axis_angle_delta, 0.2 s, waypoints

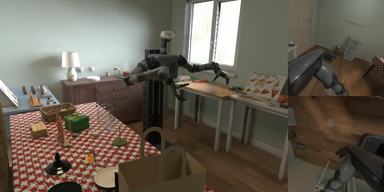R 612 -232 308, 48 87 -14, -7 -13 -99, 96, tips 17 -13 122, 29 106 123, 6 107 125, -18 107 121. L 488 332 309, 33 -71 -63, -90 -43 1, 96, tips 17 13 122, 29 -106 123, 6 -107 125, -18 -107 121. Base. Camera 1749 -1373 715, -80 54 -27, 56 83 1

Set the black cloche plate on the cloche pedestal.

right position: 0.0 -0.1 -0.1; thumb: 0.0 0.0 0.0; index: 0.0 0.0 0.0; middle: 0.0 0.0 0.0; ring: 0.0 0.0 0.0
left position: 0.1 0.0 0.0; thumb: 0.0 0.0 0.0; middle: 0.0 0.0 0.0
base: 4.9 -0.1 -2.5
